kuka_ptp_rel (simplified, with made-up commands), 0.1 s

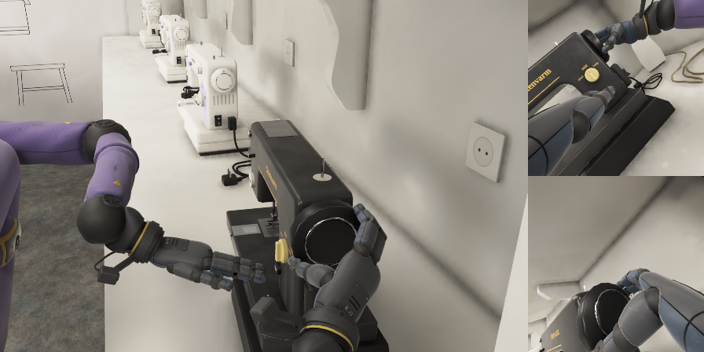R joints 61 19 11 68 105 -65 -5, 692 -282 252, 9 100 1, 83 -8 55, 83, tips 17 -13 103, 26 92 106, 7 93 106. L joints 103 -7 -93 92 31 -82 89, 553 -159 103, 33 -10 -94, -90 25 -35, 27, tips 52 -88 63, 26 -131 84, 7 -131 84. Torso joints 191. Camera 453 -815 585, 25 89 -39, 96 -28 -1

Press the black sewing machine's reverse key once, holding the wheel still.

R: PTP_REL {A1 1.14, A2 -0.71, A3 0.98, A4 -2.59, A5 1.41, A6 -2.08, A7 -5.55}
R: GRIP(74.8)
L: GRIP(27.0)
